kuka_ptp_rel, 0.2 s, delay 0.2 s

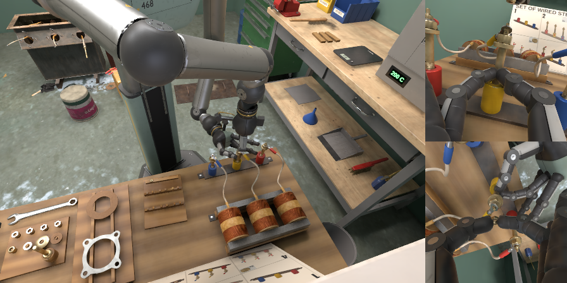R joints 85 1 -112 91 -68 -6 46, 435 48 151, 1 0 -100, -69 72 -1, 4, tips 0 -13 129, 23 84 143, 0 9 131, -23 78 145. L joints -6 10 -62 57 63 39 135, 419 55 64, 94 -28 19, -30 -95 10, 0, tips 0 8 144, 23 -95 136, 0 -5 147, -23 -93 137. Torso joints 894. Base. Camera 728 -372 762, -46 44 -77, 67 74 3

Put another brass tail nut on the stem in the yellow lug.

R: PTP_REL {A1 1.11, A2 -0.39, A3 -1.73, A4 0.21, A5 1.74, A6 0.98, A7 -11.41}
R: GRIP(0.0)
L: GRIP(0.3)
